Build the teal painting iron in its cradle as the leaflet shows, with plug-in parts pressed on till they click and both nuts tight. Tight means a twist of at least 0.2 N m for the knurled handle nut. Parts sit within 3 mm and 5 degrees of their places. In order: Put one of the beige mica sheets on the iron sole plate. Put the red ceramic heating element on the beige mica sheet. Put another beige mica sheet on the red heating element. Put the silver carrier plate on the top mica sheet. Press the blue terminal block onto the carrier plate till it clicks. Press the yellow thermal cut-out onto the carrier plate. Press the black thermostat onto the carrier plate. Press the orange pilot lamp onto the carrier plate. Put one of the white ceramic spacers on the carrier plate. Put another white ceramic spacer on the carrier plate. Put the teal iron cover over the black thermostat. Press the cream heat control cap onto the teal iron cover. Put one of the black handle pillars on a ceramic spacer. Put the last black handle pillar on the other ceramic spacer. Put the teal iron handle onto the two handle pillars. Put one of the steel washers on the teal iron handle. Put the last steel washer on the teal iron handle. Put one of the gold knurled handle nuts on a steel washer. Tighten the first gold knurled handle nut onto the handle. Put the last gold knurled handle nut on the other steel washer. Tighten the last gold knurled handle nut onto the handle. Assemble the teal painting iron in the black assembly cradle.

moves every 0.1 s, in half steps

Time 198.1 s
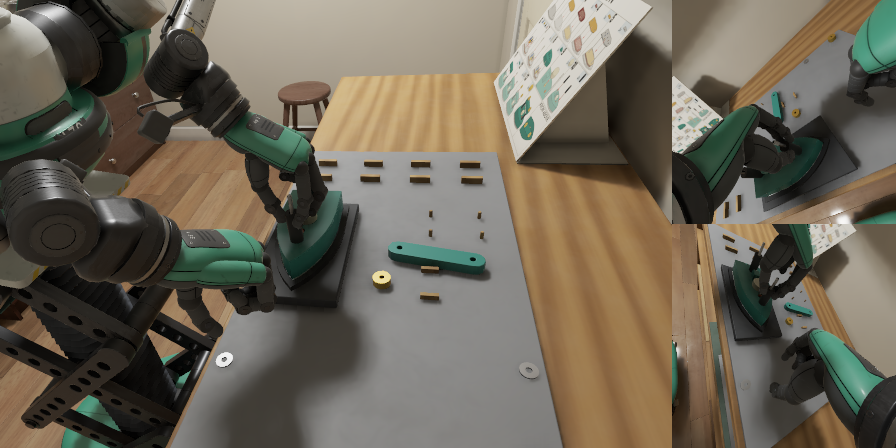C537 R465586332499600501579500561025t515519625i515575626m506543574r490540566l479539559e376535270 L477581370503600502401502517010t515467625i524443626m506440625r490457556l478458551e455502453

Lt502490497
hold
Lt501493498i499504499m500504498
Lt500498500i500501500m500501500
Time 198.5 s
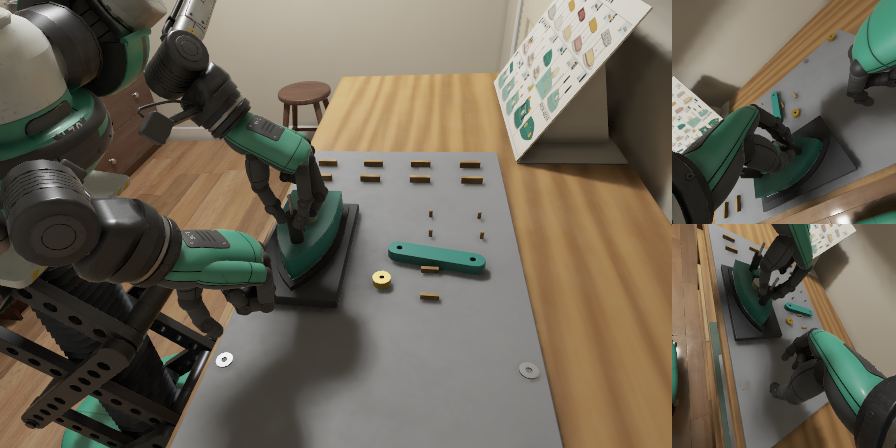C537 R465586332499600501579501561025t515519625i515575626m506543574r490540566l479539559e376536270 L477581370503600502401502517010t515467625i524443626m506440625r490457556l478458551e455502453

Lt500501500i500499500m500499500
Lt500501500i500499500m500498500
Lt500502500i500498500m500498500
Lt500502500i500497500m500497500
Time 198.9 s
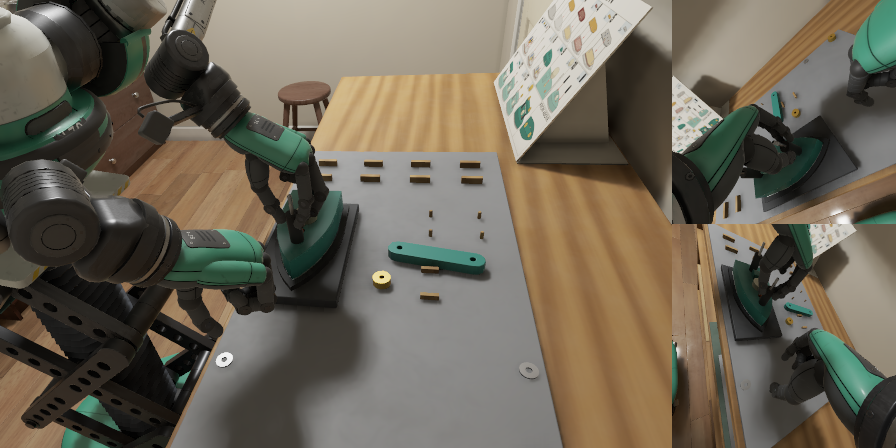C537 R465586332499600501579500561025t515519625i515575626m506543574r490540566l479539559e376536270 L477581370503600502401502517014t515469625i525441626m507438625r490457556l478458551e455502453

Lt500505500i500493500m500495500r500501501l500501501
Lt500509500i499488500m500490500r500501502
Lt500512500i499486500m500488500r500502506l500501504
Lm500492500r500501504l501501504
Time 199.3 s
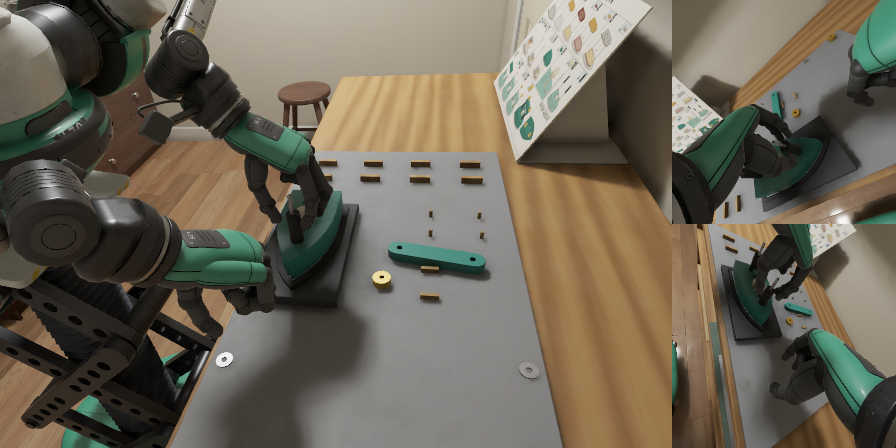C537 R465586332499600501579500561025t515519625i515575626m506543574r490540566l479539559e376536270 L477581370503600502401502517033t515477625i524430626m507428625r490459558l478460552e455502453

Lr500503504l501501506
Lr500502503
Lt500500499r500501503l501501504
Ll500500502
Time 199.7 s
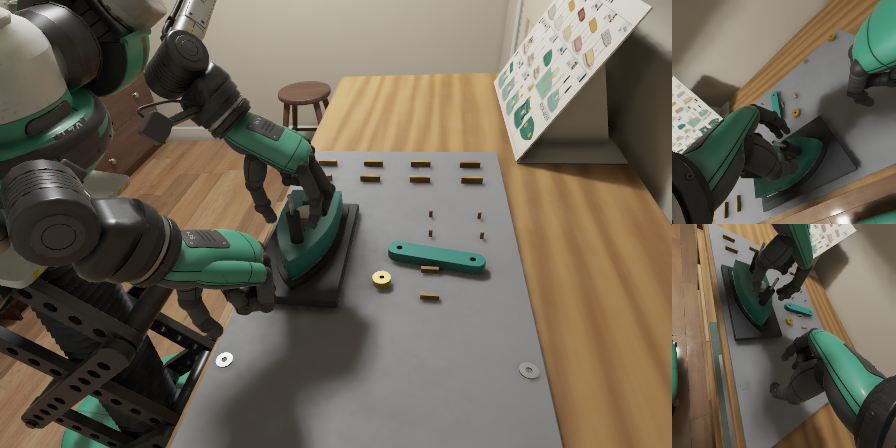C537 R465586332499600501579500561025t515519625i515575626m506543574r490540566l479539559e376536270 L477581370503600502401502517042t515482624i524425626m507425625r490461564l479461559e455502453

Lr500500502
Lr500499501
L500496500r500499501
L500482500500496500500r500499501
L500468502498490500500
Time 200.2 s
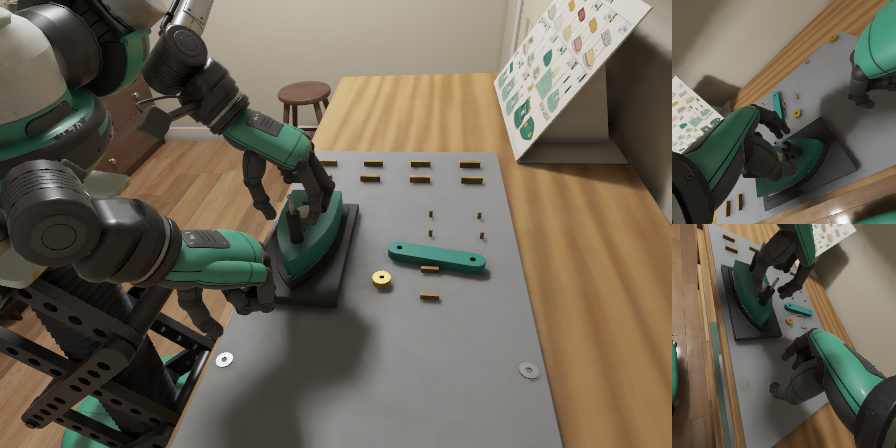C537 R465586332499600501579501561025t515519625i515575626m506543574r490540566l479539559e376536270 L477578370503600502401502515042t515482624i524425626m507425625r490460565l478461559e455501453

L504454501498478500500
L511448502498468500500
L521450501498464500500e488480482
L532458503496462501500e490486478
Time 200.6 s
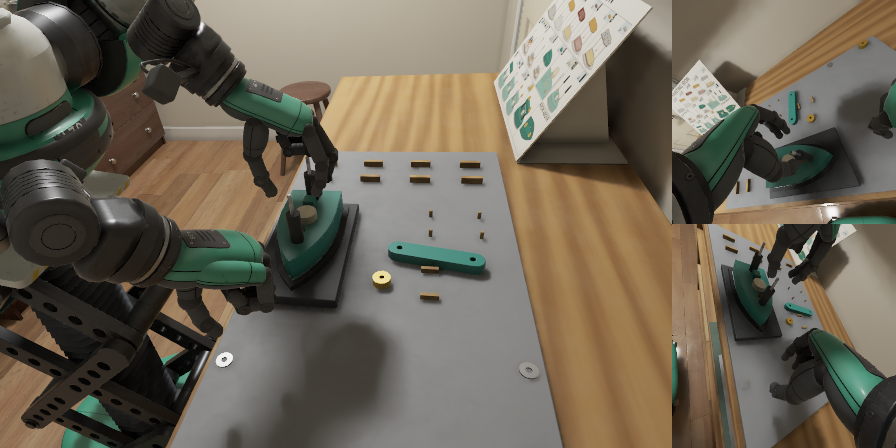C537 R465586332499600501579501561025t515519625i515575626m506543574r490540566l479539559e376536270 L480569370502600500400502493042t515482624i524425626m507425625r490460566l478461559e453498452

L544474504496460501500e496496476
L553492506498462499500
L555510505498462499500
L552518504498462499500
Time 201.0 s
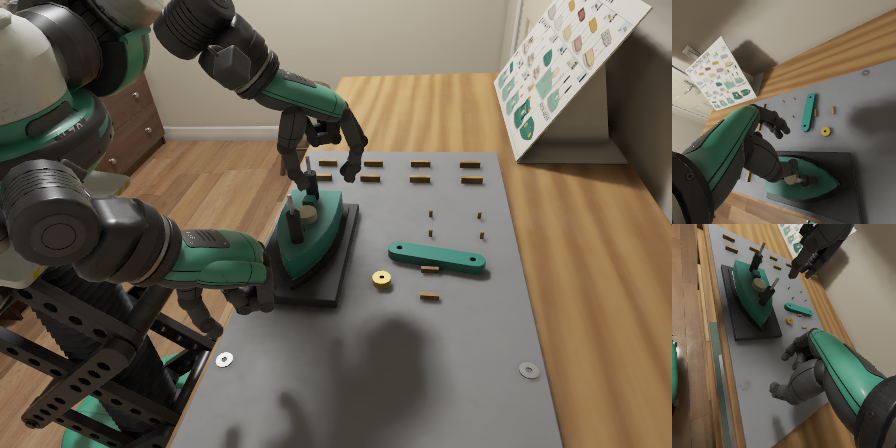C537 R465586332499600501579501561025t515519625i515575626m506543574r490540566l479539559e376536270 L491568371502600498406501465042t515482624i524425626m507425625r490460566l478461559e453499446

L550526504498462499500
L548530505498462499500
L546532503496462499500
L545534506497460497500e507530461
